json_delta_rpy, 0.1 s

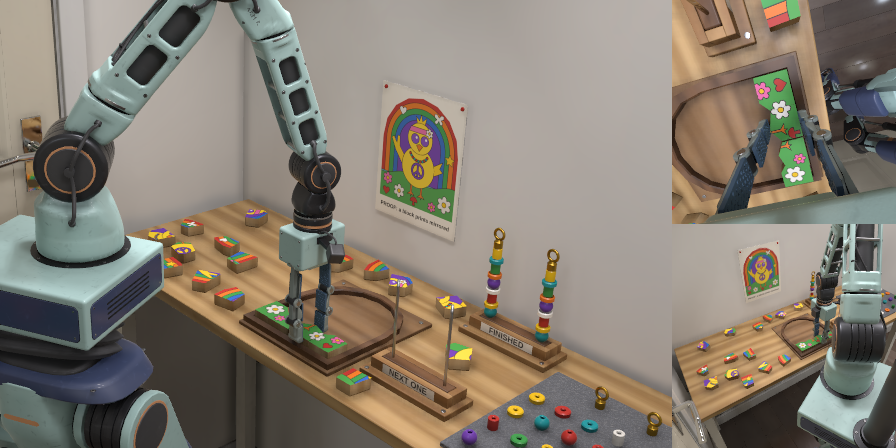R 233 -303 44, 0 0 -100, -90 44 0, 45. Base. Camera -1116 -807 848, 87 30 -39, 34 -94 4

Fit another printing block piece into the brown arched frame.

{"arm": {"grip": 0.40}}
